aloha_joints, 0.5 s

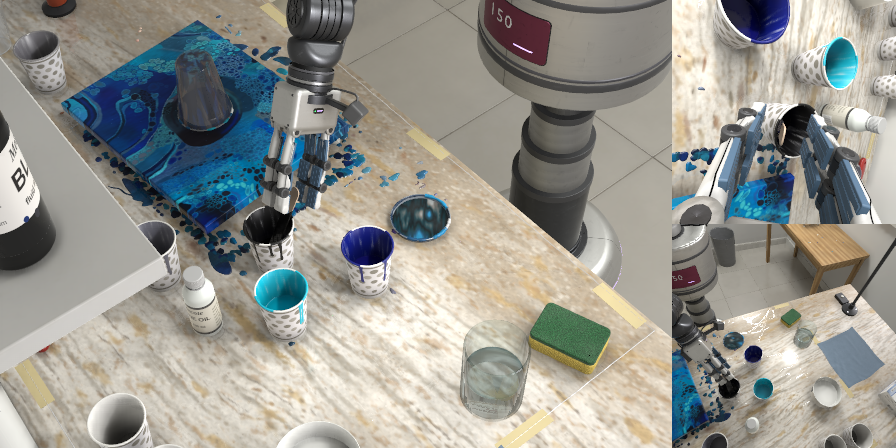R joints 3 55 101 102 18 -15, 628 42 128, 47 27 -84, 87 -1 49, 46. Torso joints 276. Camera 1056 825 1133, -34 -54 -77, -80 60 -6
[0.058, 0.951, 1.762, 1.780, 0.312, -0.266, 0.38, 0.276]

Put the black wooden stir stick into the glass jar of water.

[0.058, 0.951, 1.762, 1.780, 0.312, -0.266, 0.00, 0.276]
